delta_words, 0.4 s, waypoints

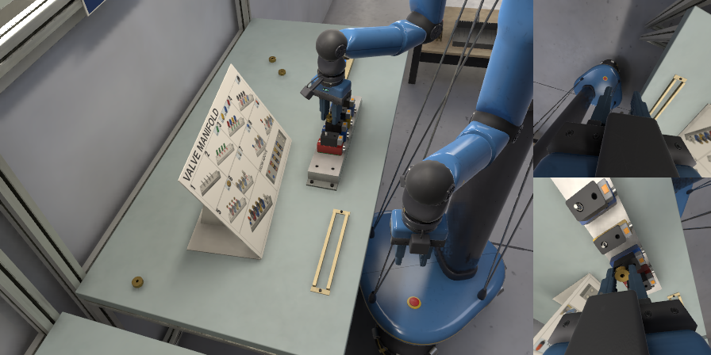R 103 840 992, 1 100 0, 80 0 -60, 25. L 217 813 513, 0 100 0, -99 0 13, 36. Base. Camera 953, -6 73 68, 100 9 0

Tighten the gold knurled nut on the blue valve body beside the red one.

R right 0 cw 6 close 25 L right 0 B500500500
